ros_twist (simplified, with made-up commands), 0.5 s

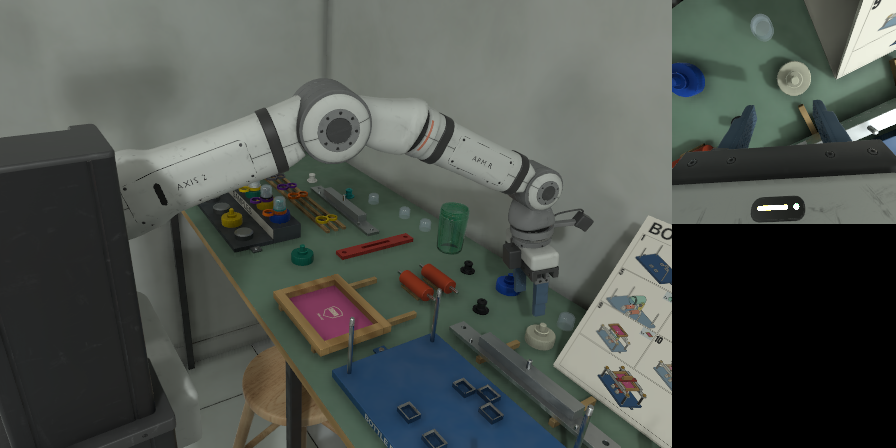R -153 -736 91, -8 -15 -99, -90 43 1, 66. Base. Camera -635 5 631, 75 -49 -45, -53 -85 3

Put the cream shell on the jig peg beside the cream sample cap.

twist: {linear: {x: -0.037, y: -0.017, z: -0.043}, angular: {x: -0.01, y: 0.00, z: -0.06}}
gripper: {position: 0.066}
cmd_vel: {linear: {x: 0.000, y: 0.000}, angular: {z: 0.000}}
